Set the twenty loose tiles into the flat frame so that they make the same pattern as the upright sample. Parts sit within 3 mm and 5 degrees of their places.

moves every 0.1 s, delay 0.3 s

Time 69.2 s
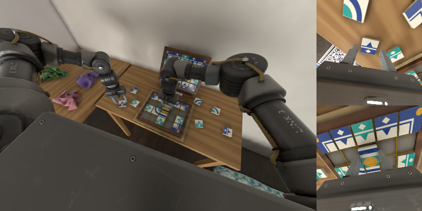C559 R515653338500600500590500457047e561562307 L437655350500600500599500517058e387557334

R500506500 L500508501
R500504499500500500511 L501504500500500500483
L500502500
hold
hold
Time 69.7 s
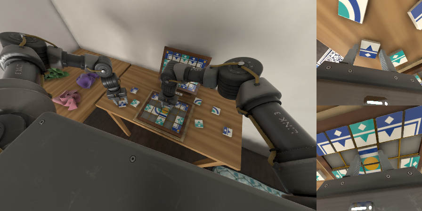C559 R515657338500600500591501458047e561564307 L437660350500600500599500517058e388559335

hold
hold
R501497500 L501497499
R503490500 L502490499
R511483500 L507483496500502500500e501484502
R523480499500501500500 L515480492500505500500
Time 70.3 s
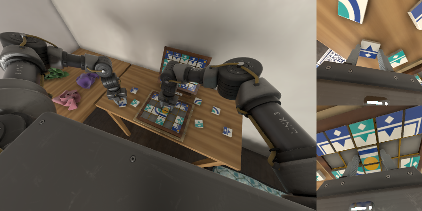C559 R515656338500600500591500458058e561564306 L437659349500600500599500517047e388559335

R539484499 L526481486500509501500
R554492498500501500500 L536484481500511501500
R564498498500501500500 L542488478500513500500
R567501497e557488489 L544494477500514500500e540490519
R566501497499502500500e554489486 L543498477500514500500
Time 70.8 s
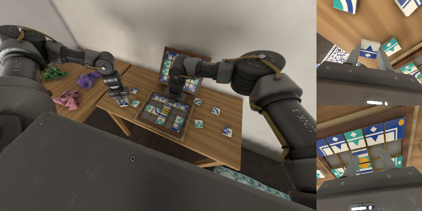C559 R529649338500600501590500457058e576559306 L447651344500600500600500507047e394555339

R566501497e552490483 L543500477500514500500
R567501497e551490481 L543501477500514500500
R567501497500501500500e546489478 L544501477500514500500
R566503497 L544501476499514500500
R566507497500502500500 L543501476499514500500
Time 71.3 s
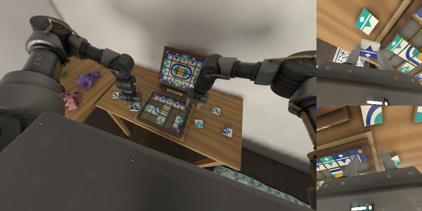C559 R562649336500600500589500455058e602555298 L468649333500600501598500483047e417553347

R560510497 L539503479500512499500
R551513498 L533506482500510499500
R536512498 L524508487500508500500
R521510499 L514509492500505500500
R510507500500501500500 L506507497
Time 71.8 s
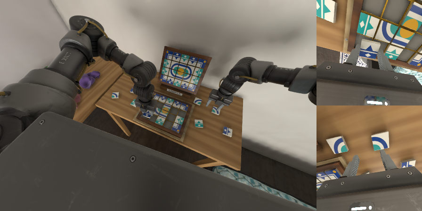C559 R592652334499600500588501453058e620556288 L487649322500600500592500462047e441555351

L502504499
L500502500
hold
hold
R500507500500500499500 L500505500500501500500
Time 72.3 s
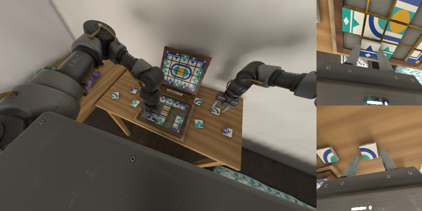C559 R598654334499600500588501453058e622557286 L492652320500600500591500458047e447558350

R500512500 L501508500
R500515500 L501510500
R500512500 L500508501
R500509500 L500506500
R500505500500500500483 L500504500500500500511
R500503500
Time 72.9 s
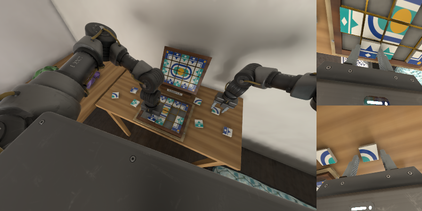C559 R598658334500600500588500453058e621560287 L492654320500600500590500457047e447560350

hold
hold
hold
hold
R500500500 L500500500
